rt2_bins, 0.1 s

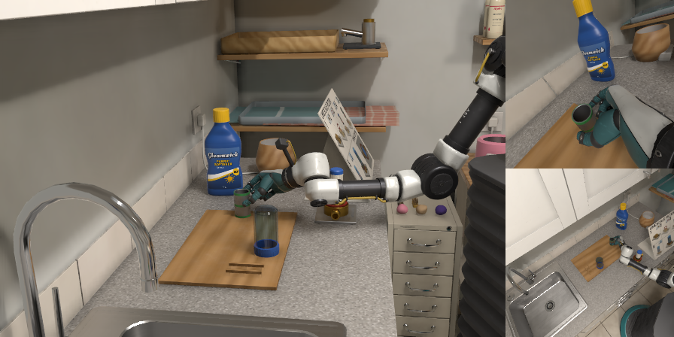R 632 -400 61, 82 1 -58, 1 -100 0, 36, tips 15 11 124, 15 82 126, 7 43 74, -10 40 65, -21 39 59. Base. Camera 848 1057 603, -16 -94 -30, -98 18 -4

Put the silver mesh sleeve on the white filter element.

0 129 128 128 128 128 128 176 128 123 129 127 132 129 128 129 130 128 128 129 128 128 128 128 128 128
